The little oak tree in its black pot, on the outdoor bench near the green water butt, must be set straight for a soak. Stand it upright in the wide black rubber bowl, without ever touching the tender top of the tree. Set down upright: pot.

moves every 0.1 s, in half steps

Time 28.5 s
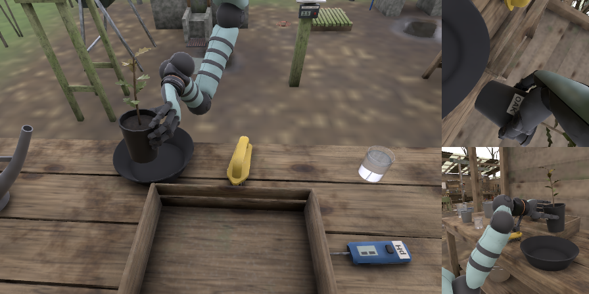C546 R448613374425516436565508425082t516500626i525597627m505597625r485598622l462594607e473660467

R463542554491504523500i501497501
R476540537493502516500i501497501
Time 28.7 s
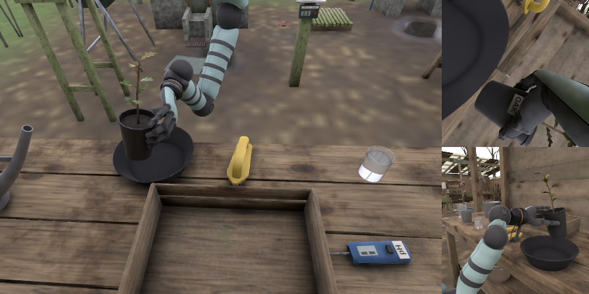C546 R445618380423508437564511424083t515500626i525597627m505597625r485598622l462594607e475669475

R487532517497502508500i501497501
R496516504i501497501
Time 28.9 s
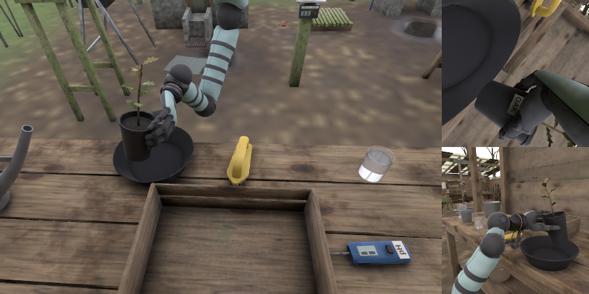C546 R444621381423506437563512423083t515500626i525597627m505597625r485598622l462594607e477674480

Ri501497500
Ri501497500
